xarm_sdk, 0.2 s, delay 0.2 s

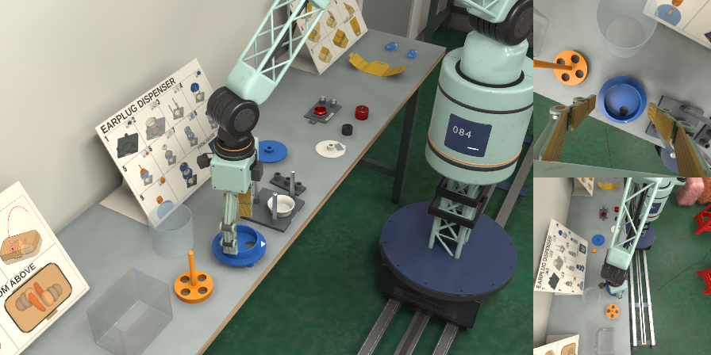R 862 -345 73, -1 1 -100, -95 -30 0, 123. Base. Camera 1810 303 1141, -67 -40 -62, -52 86 0
arm.set_servo_cartesian([862.3, -345.2, 73.3, 179.8, 0.5, -72.4])
arm.set_gripper_position(596)
base.move(0.0, 0.0, 0.0)

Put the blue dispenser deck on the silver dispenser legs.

arm.set_servo_cartesian([861.9, -344.8, 63.7, 180.1, 0.2, -72.4])
base.move(0.1, -0.1, 0.0)
